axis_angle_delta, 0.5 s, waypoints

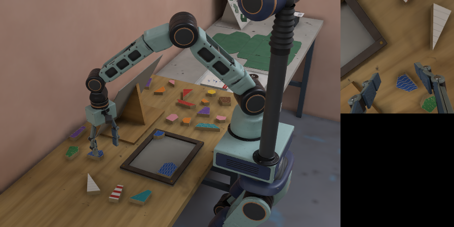R 498 259 80, -2 -1 -100, 34 94 -1, 80. Base. Camera -345 1352 1086, 39 -75 -54, -89 -46 -1

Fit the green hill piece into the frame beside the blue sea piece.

position: 12.3 1.9 -0.5; rotation: 0.02 -0.02 1.00 33.7
base: -0.1 0.0 0.0
